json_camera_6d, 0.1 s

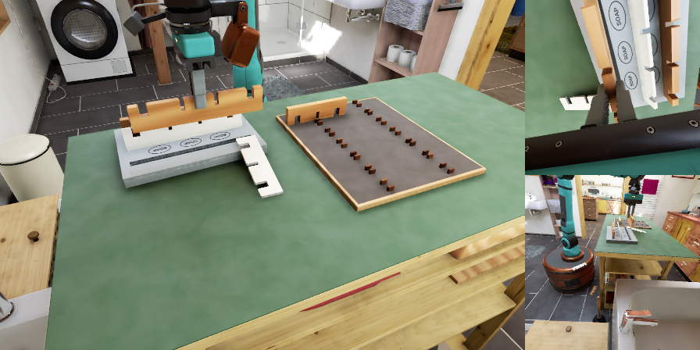R -116 -138 603, -1 79 61, -38 -57 73, 12. Base. Camera 1253, 0 -79 -62
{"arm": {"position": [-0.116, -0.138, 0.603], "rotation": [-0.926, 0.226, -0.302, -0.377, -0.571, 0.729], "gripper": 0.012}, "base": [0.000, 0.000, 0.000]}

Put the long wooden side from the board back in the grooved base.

{"arm": {"position": [-0.137, -0.125, 0.607], "rotation": [-0.915, 0.245, -0.322, -0.404, -0.564, 0.720], "gripper": 0.000}, "base": [0.000, 0.000, 0.000]}
